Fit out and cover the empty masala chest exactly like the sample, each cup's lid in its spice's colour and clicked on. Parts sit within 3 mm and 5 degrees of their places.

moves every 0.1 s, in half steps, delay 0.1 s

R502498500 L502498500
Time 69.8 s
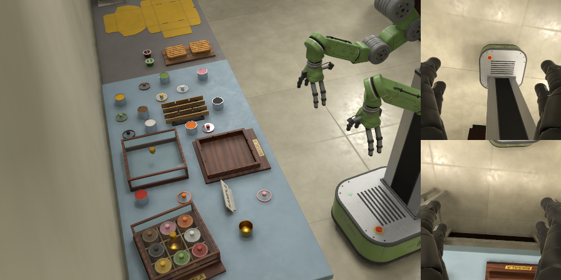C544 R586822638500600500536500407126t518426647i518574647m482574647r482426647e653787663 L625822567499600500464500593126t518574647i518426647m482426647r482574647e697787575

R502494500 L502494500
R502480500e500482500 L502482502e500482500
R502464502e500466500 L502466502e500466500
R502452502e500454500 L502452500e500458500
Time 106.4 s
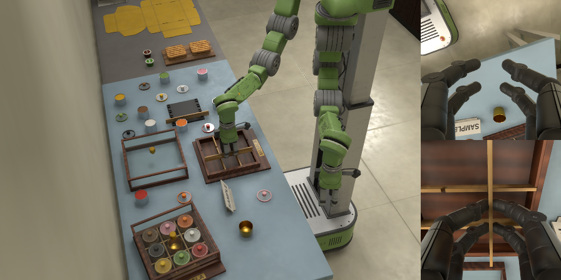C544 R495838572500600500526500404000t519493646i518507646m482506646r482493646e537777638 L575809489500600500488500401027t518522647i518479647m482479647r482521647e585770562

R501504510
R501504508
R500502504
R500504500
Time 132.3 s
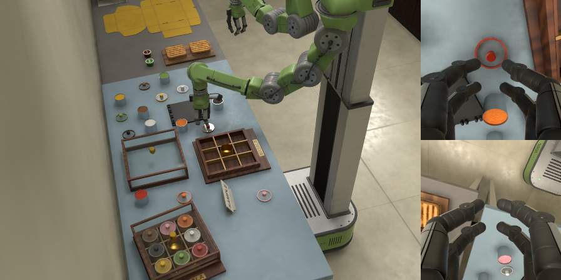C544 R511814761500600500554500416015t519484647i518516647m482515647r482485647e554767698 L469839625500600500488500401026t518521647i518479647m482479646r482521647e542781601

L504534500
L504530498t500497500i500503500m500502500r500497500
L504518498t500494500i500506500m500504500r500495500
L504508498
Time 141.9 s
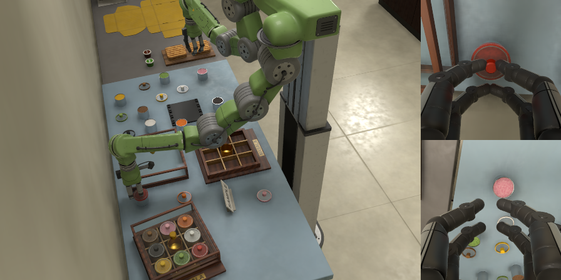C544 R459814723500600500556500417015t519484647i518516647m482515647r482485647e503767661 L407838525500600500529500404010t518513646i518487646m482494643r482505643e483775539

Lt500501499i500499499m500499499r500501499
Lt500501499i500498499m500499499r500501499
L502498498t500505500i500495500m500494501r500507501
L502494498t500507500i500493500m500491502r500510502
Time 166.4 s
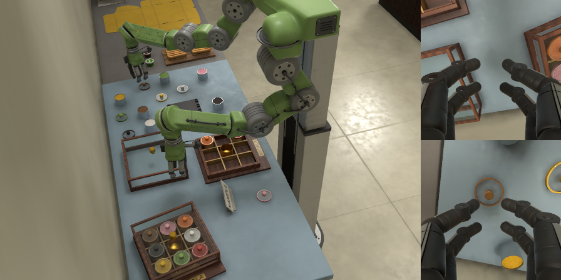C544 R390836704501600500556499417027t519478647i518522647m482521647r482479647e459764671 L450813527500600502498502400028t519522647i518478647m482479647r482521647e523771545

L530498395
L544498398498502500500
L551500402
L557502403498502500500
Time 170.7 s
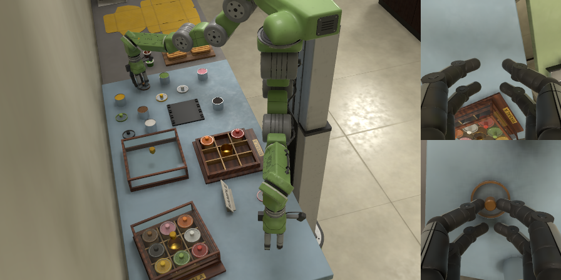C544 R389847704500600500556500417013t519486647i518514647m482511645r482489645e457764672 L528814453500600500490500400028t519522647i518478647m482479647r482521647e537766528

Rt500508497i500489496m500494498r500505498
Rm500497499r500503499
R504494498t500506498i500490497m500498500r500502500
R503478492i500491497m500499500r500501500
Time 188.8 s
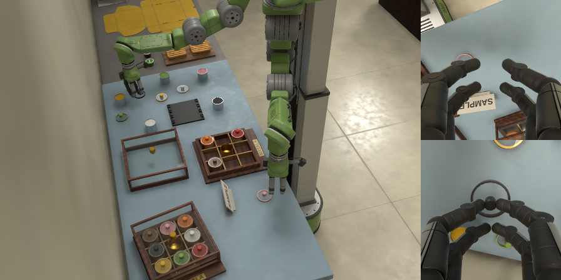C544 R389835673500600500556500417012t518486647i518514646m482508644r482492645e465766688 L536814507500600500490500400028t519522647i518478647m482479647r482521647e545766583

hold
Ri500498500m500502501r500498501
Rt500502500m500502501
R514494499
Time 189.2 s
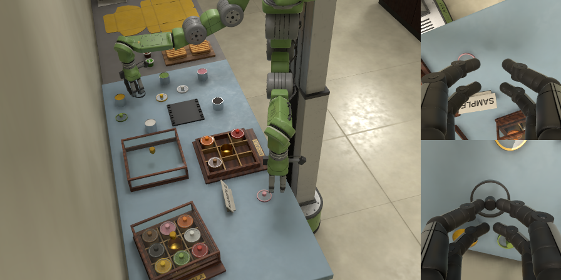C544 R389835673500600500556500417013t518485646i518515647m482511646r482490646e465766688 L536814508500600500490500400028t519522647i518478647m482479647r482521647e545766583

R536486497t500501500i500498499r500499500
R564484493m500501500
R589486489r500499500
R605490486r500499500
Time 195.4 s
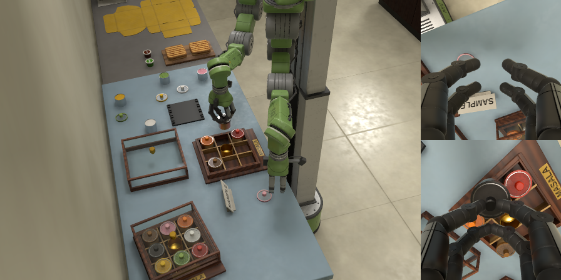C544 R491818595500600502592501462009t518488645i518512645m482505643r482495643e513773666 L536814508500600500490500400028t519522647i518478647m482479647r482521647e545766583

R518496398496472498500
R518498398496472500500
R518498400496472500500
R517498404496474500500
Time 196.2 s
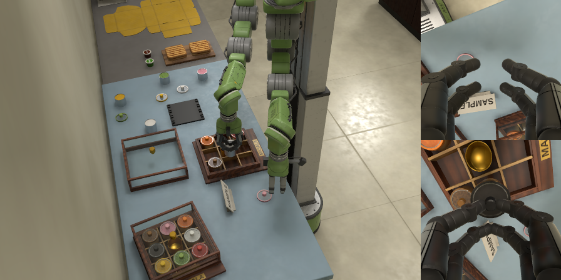C544 R497817560500600501600500494009t518488645i518512645m482505643r482495643e511759636 L536814508500600500490500400028t519522647i518478647m482479647r482521647e545766583

hold
hold
hold
hold
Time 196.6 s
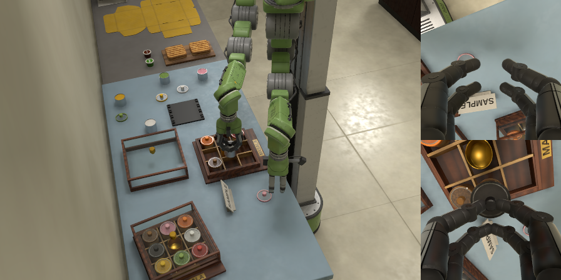C544 R497817560500600500600500495009t518488645i518512645m482505643r482495643e511759636 L536814508500600500490500400028t519522647i518478647m482479647r482521647e545766583

hold
hold
hold
R502516502500500498500
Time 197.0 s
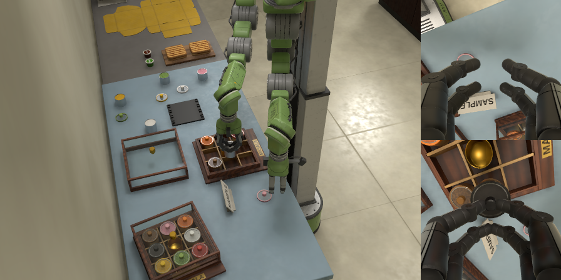C544 R497817560500600500600500494009t518488645i518512645m482505643r482495643e511759636 L536814508500600500490500400028t519522647i518478647m482479647r482521647e545766583

R502536502
R502550502
R502552502
R502548504
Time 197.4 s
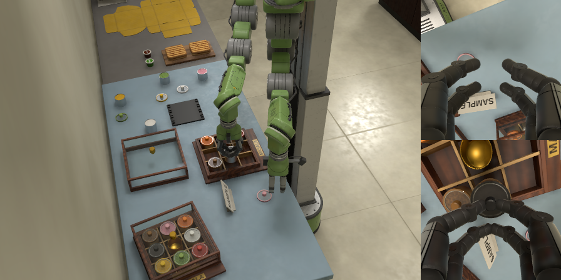C544 R497826560501600501600499494009t518488645i518512645m482505643r482495643e511760636 L536814508500600500490500400028t519522647i518478647m482479647r482521647e545766583

R500538504
R500526502
R502518504t500523488i500465479m500473482r500528482
R502510504t500508497i500487495m500490495r500510495
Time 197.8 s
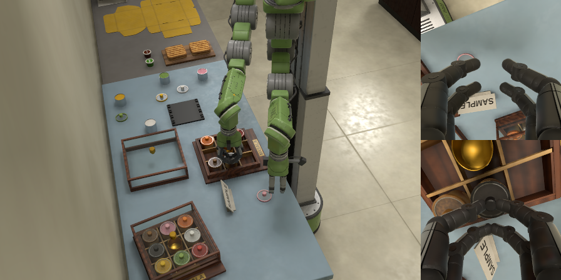C544 R497835560501600500600499494009t518488645i518513645m482505643r482495643e511762635 L536814508500600500490500400028t519522647i518478647m482479647r482521647e545766583

R502506502t500499500i500500501m500500501r500500501
Ri500501500m500501500r500499500
Rt500499500i500502500m500501500r500499500
R500500504t500499500i500502500m500501499r500499499
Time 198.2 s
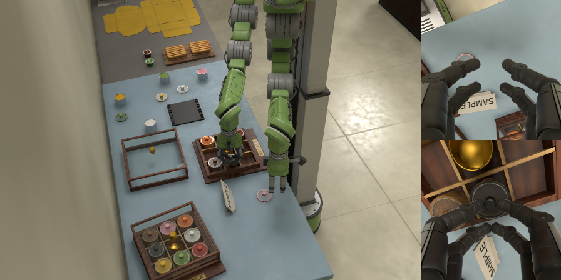C544 R497835560501600500600499494013t518485645i518514645m482507644r482493644e511762635 L536814508500600500490500400028t519522647i518478647m482479647r482521647e545766583

R500498504t500495500i500506500m500507500r500493500
Rt500492501i500507501m500510502r500489502
R502496504t500491501i500508501m500511503r500489503
R502494504i500505501m500508502r500492502
Rt500498500i500501500m500505501r500495501
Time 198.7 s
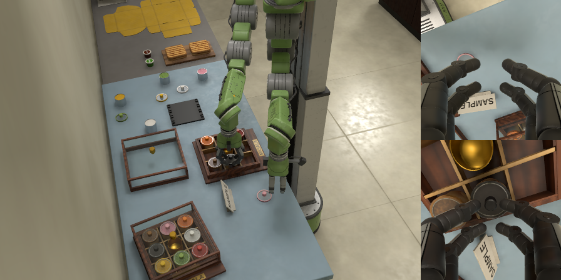C544 R497835560501600500600499494026t518478646i518521646m482516645r482484645e511762635 L536814508500600500490500400028t519522647i518478647m482479647r482521647e545766583

Rt500502500i500499500
hold
Rm500501500
hold
hold
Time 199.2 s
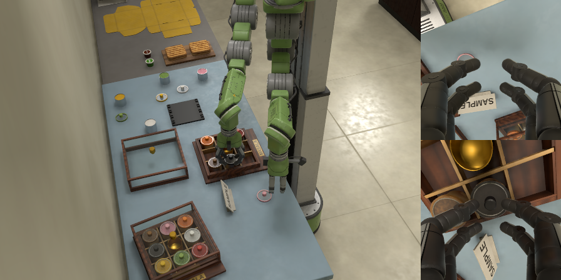C544 R497835560501600500600499494027t518478646i518521646m482521646r482479646e511762635 L536814508500600500490500400028t519522647i518478647m482479647r482521647e545766583

R502498504
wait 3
R502482504
R498466506
R488458521
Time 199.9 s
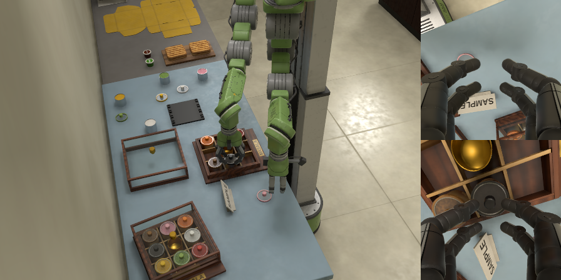C544 R497832560501600500600499495027t518478646i518521646m482521646r482479646e511762636 L536814508500600500490500400028t519522647i518478647m482479647r482521647e545766583

R475458542
R461464565
R448472580
R443482589
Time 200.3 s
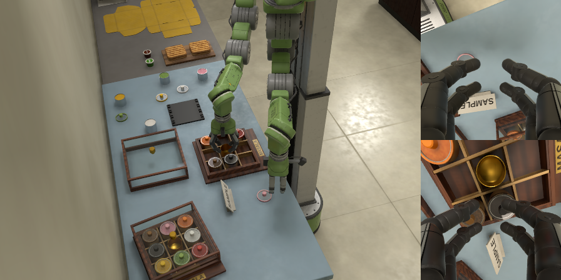C544 R491824570501600499600499494027t518478646i518521646m482521646r482479646e509767644 L536814508499600500490500400028t519522647i518478647m482479647r482521647e545766583

R441488591
R441492589
R441494589
R441496591
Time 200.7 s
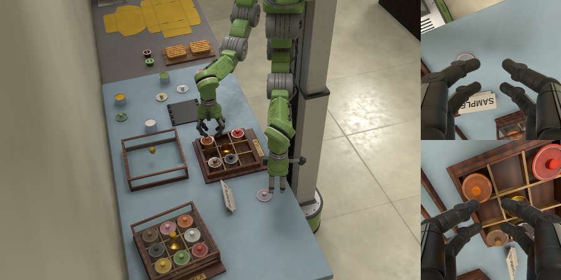C544 R478821589501600499600499494027t518478646i518521646m482521646r482479646e506772658 L536814508499600500490500400028t519522647i518478647m482479647r482521647e545766583

R439496591
R439498591
R439500591
R441500591
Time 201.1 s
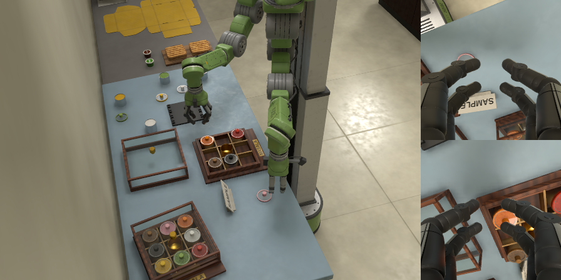C544 R464821608501600499600499494027t518478646i518521646m482521646r482479646e505775671 L536814508499600500490500400028t519522647i518478647m482479647r482521647e545766583

R441500591
R441502591
R441504591
R439504591
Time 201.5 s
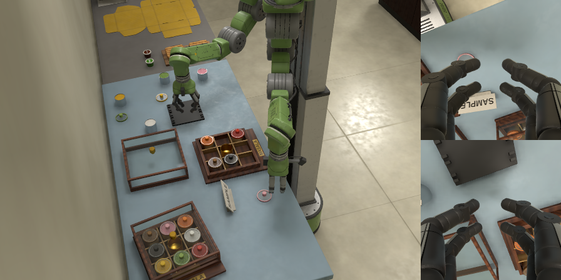C544 R450821630501600499600499495027t518478646i518521646m482521646r482479646e504775682 L536814508499600500490500400028t519522647i518478647m482479647r482521647e545766583

R439504591
R441506591
R443510591
R443514591
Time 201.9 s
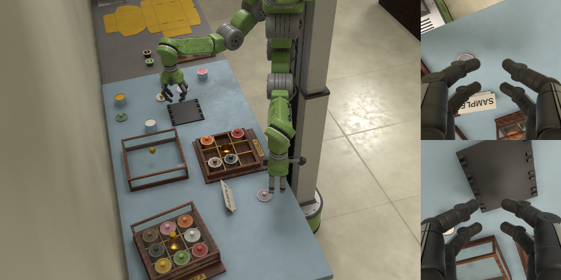C544 R438822647501600500600499495027t518478646i518521646m482521646r482479646e502775686 L536814508499600500490500400028t519522647i518478647m482479647r482521647e545766583

R441518589
R443522587
R442528585500500502500
R448542578
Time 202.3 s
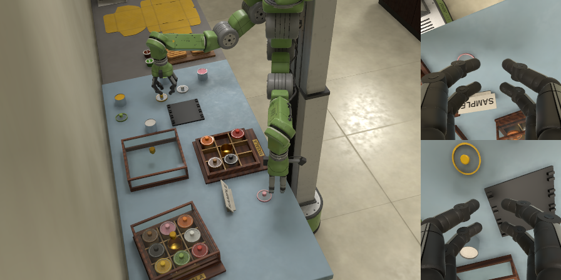C544 R426827666501600500600499495027t518478646i518521646m482521646r482479646e498776690 L536814508499600500490500400028t519522647i518478647m482479647r482521647e545766583

R457550568
R474550546
R488544523
R497524508
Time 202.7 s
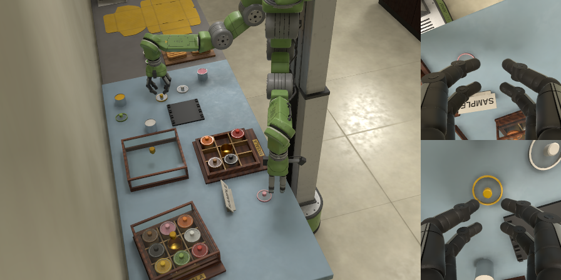C544 R417837678501600499600499495027t518478646i518521646m482521646r482479646e492778694 L536814508500600500490500400028t519522647i518478647m482479647r482521647e545766583

R500506502
hold
hold
hold
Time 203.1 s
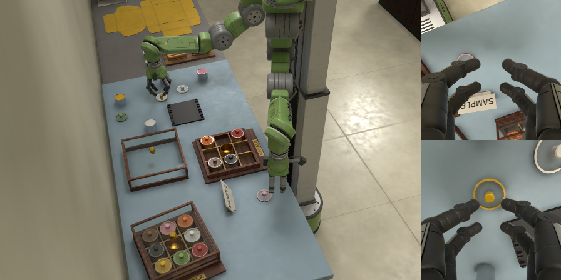C544 R417839678501600500600499494027t518478646i518521646m482521646r482479646e492779694 L536814508499600500490500400028t519522647i518478647m482479647r482521647e545766583

hold
hold
R502500500
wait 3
R500516502
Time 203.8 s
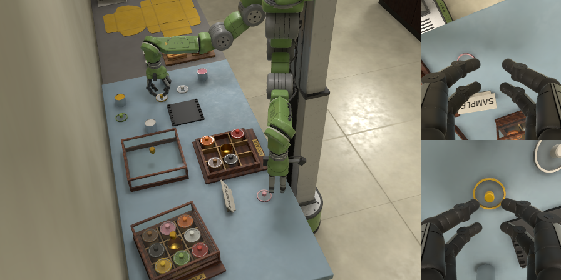C544 R417839678500600500600500495027t518478646i518521646m482521646r482479646e492779694 L536814508500600500490500400028t519522647i518478647m482479647r482521647e545766583

R498532502
R500534500500500502500
R500528500t500502500i500498500m500498500r500502500
R502518502t500504500i500496500m500496500r500504500
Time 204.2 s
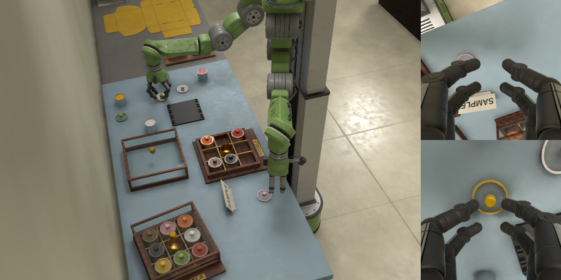C544 R417845678500600500600500494027t518478646i518521646m482521646r482479646e492780694 L536814508500600500490500400028t519522647i518478647m482479647r482521647e545766583

R502508502i500496500r500504500
Rt500504500i500496500m500496500r500504500
Rt500504500i500496500m500496500r500504500
Rt500502500i500499500m500499500r500501500
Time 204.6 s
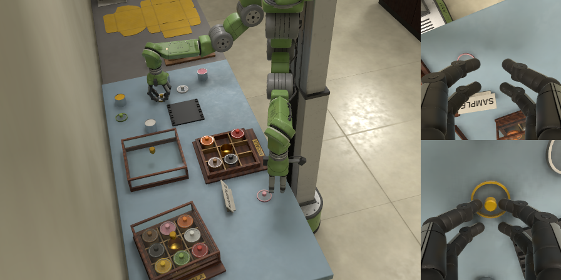C544 R417847678500600500600500494018t518483646i518517646m482517646r482483646e492781694 L536814508500600500490500400028t519522647i518478647m482479647r482521647e545766583

Rt500507498i500489496m500489496r500511496
Rt500501500i500498500m500499500r500501500
Rt500505499i500492498m500493498r500507498
Rt500512495i500483493m500487494r500514494
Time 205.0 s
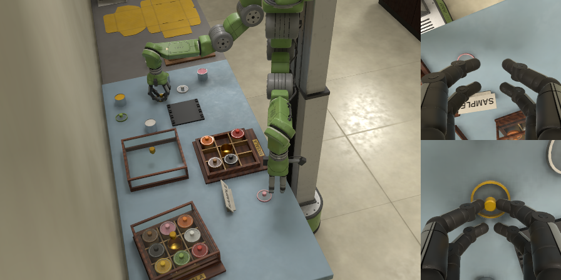C544 R417847678500600500600500494012t518485646i518514646m482510644r482490645e492781694 L536814508500600500490500400028t519522647i518478647m482479647r482521647e545766583

Rt500516492i500476488m500480489r500521489
R502496502t500512495i500483492m500490495r500511495
R502482502t500510496i500485494m500493498r500507497
R500464502t500509497i500487495m500494499r500506498
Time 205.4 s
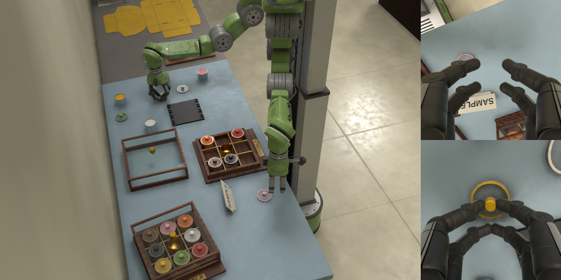C544 R417847678500600500600500494010t518487646i518513646m482506642r482495643e492781694 L536814508500600500490500400028t519522647i518478647m482479647r482521647e545766583

R500446502t500508497i500488495m500495498r500505498
R502440502t500507497i500490496m500496499r500503499
R502448502t500506498i500492498m500499500r500501500
R500462502500500498500t500504499i500494499m500501501r500499501
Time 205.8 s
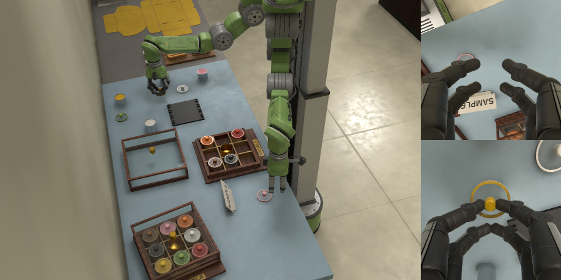C544 R417837678499600500600501494011t518486646i518513646m482506643r482494644e493779694 L536814508500600500490500400028t519522647i518478647m482479647r482521647e545766583

R500480502t500503499i500495499m500502501r500498501
Ri500496498m500503501r500498501
Rt500502499i500497499m500503501r500497501
Ri500498499m500503501r500497501
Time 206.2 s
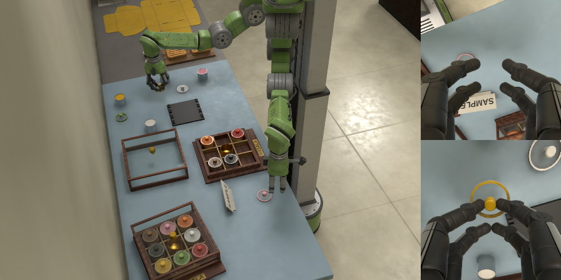C544 R417832678500600500600500494012t518486646i518514647m482508645r482492645e492777694 L536814508500600500490500400028t519522647i518478647m482479647r482521647e545766583

Rt500501500m500503501r500497501 B501500500
B507498500
Ri500498499 B518494500
Rm500501500r500499500 B531490500
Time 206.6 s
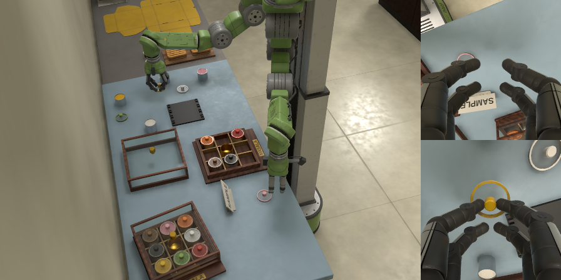C544 R416832678500600500600500494013t518485647i518514647m482511646r482489646e491777694 L536814508499600500490500400028t519522647i518478647m482479647r482521647e544766583

Rm500501500r500499500 B540488500
B545486499
B545486499
Rt500502499 B540488500
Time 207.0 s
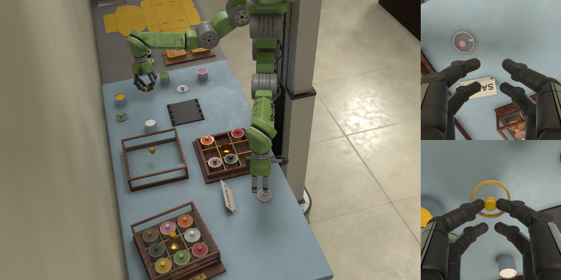C544 R399832679500600500600500494013t518485647i518514646m482512646r482488646e474777694 L518814509499600500490500400028t519522647i518478647m482479647r482521647e527766584

Rm500499500r500501500 B530491500
Rt500503499i500497499 B517494500
Rt500504499i500495499m500497499r500503499
hold
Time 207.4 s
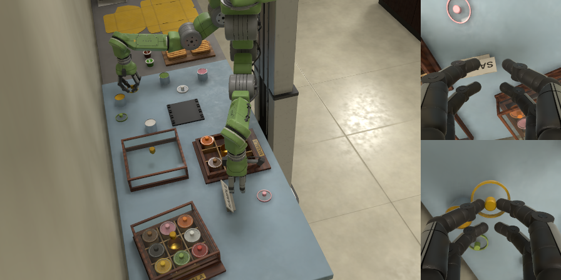C544 R383833680501600500600499494013t518486647i518515646m482512646r482489646e460777695 L503814510500600500490500401028t519522647i518478647m482479647r482521647e513766585

Rt500503499
Rt500502499i500496498m500501500r500499500
Ri500497499
Rm500502501r500498501
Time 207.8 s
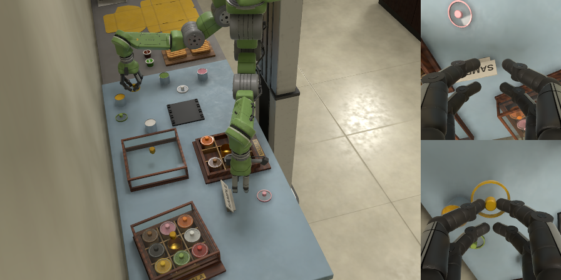C544 R386832680500600500600500494012t518486647i518514647m482510645r482490645e460777695 L505814510499600500490500400028t519522647i518478647m482479647r482521647e513766585

Rt500502500
hold
hold
Ri500498499
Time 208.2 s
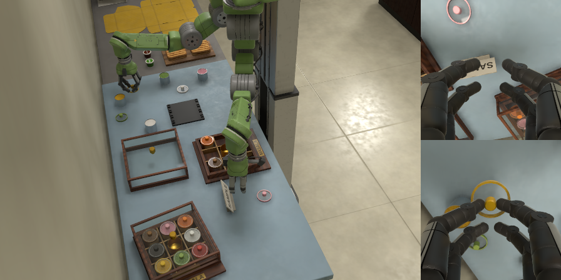C544 R384832680500600500600500494013t518485647i518514647m482512646r482489646e460777695 L504814510500600500490500400028t519522647i518478647m482479647r482521647e513766585

R496496498
R479492492t500501499m500501500
R461488485r500499500
R444492478
